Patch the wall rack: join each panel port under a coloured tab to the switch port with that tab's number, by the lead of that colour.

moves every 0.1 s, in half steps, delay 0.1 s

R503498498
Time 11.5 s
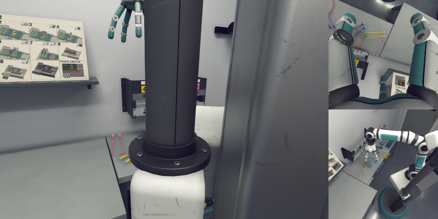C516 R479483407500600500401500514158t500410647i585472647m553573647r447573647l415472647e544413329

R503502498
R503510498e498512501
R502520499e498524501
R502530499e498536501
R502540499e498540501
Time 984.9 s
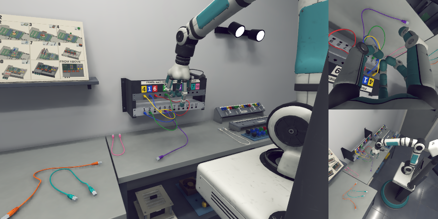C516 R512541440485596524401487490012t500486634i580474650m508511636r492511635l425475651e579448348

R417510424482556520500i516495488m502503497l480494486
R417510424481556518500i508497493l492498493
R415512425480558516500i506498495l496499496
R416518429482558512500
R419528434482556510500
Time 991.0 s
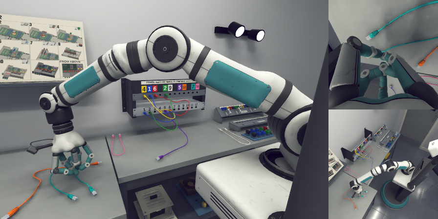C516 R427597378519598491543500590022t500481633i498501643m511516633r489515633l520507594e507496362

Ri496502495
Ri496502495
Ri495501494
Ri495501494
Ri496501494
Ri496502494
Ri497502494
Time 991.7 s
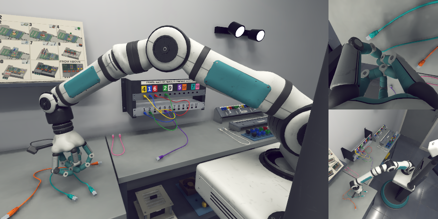C516 R427597378519598491543500590022t500481633i489502633m511516633r489516633l520507593e507496362

R501500497i497502494
R497512485500506500500i497502494
R494524470499510498500i497502493
R493532464499512498500i497502493
R491530465500510500500i497502493
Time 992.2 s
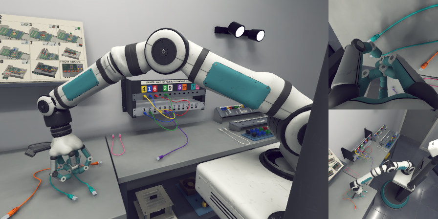C516 R426599376519598490546500589022t500481633i486504626m511516633r489516633l520507593e505498361

R495528472500508500500i497501493
R501526480498506501500i497501492
R507524486i497501492
R510522490500502500500i497501492
R508518494i496501491
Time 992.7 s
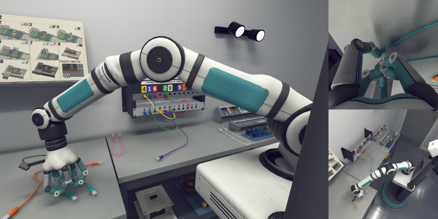C516 R424608369519598488552501585022t500481633i485505619m511516633r489516633l520507591e503502359

R505514497i496501491
R503510498i496501490
R502508499
R503506501
R503506501
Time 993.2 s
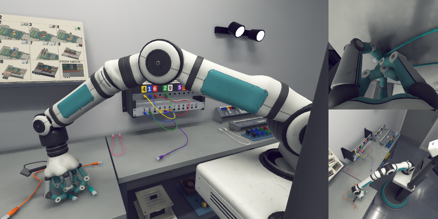C516 R425612368519597488553500585022t500481633i485505615m511516633r489516633l520507590e502503358

hold
hold
hold
Rt500505505m495493501r505493501
Rt500510508
Rt500516500m495493501r505493501
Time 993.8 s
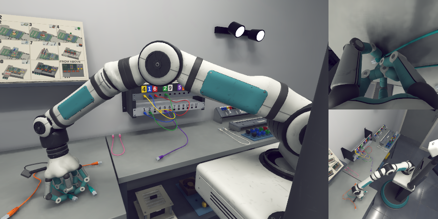C516 R425614368519597488553500585020t500482634i485505615m511515633r490515633l520507589e502504359

Rt500522488m494492497r506491497
R504504499t500525481m493491496r505490497
Rt500523481m493490495r505489495
Rm494489494r504487494
Rm493488492r503486492
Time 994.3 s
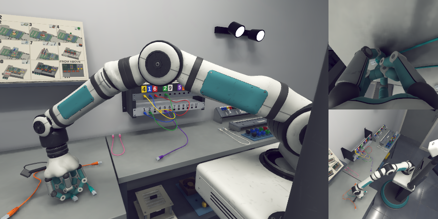C516 R425613368519598488553500585004t500496638i485505615m506510636r494513638l520507589e502504358

Rm494487490
hold
hold
R506502498t500516486m495490493r503489494
R507498500499498498500
R506492501r503489493
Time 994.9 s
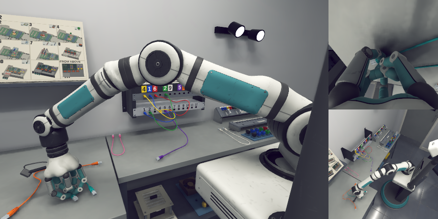C516 R425613368518598488553500585003t500496638i485505615m506510637r494513638l520507589e502504358

R501486502m495489492
R498480501
R498478501r503488493
R499476503
R498478504
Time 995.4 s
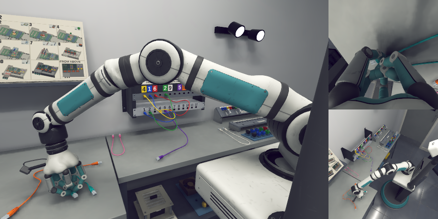C516 R425610369519597488552500585003t500497638i485505615m505511637r494513639l520507589e503503359

R498486501
R502494499
hold
hold
Rm497493498
Rm495490492
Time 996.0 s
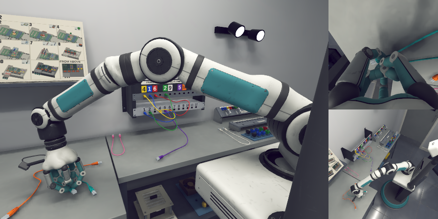C516 R424607369519597488552500585003t500496638i485505615m505510637r494513639l520507589e503502359

hold
Rt500517485m494489491
Rm495490492
hold
Rm496489491
